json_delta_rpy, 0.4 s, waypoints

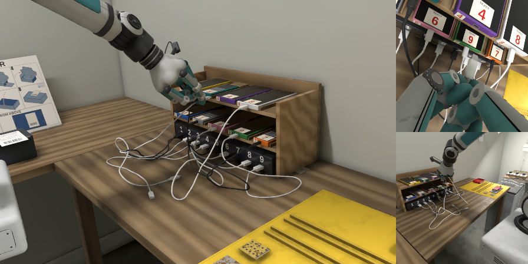R 630 58 192, 63 -15 -76, -30 -95 -6, 6, tips 0 -6 144, -21 7 91, 7 10 148, 15 3 115, 9 -8 116. Base. Camera 165 -793 459, 45 83 -34, 86 -50 -7

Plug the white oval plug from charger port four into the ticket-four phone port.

{"arm": {"position": {"x": 32.3, "y": 5.2, "z": -16.0}, "rotation": {"roll": 0.1, "pitch": -0.1, "yaw": 0.2}, "grip": 0.00, "thumb": {"thumb_x": 0.0, "thumb_y": 2.9, "thumb_z": -1.8}, "index": {"index_x": 1.2, "index_y": -0.4, "index_z": 1.6}, "middle": {"middle_x": -2.0, "middle_y": -3.7, "middle_z": -2.5}, "ring": {"ring_x": -0.9, "ring_y": -4.5, "ring_z": -3.8}, "little": {"little_x": 2.1, "little_y": 3.9, "little_z": -4.0}}}
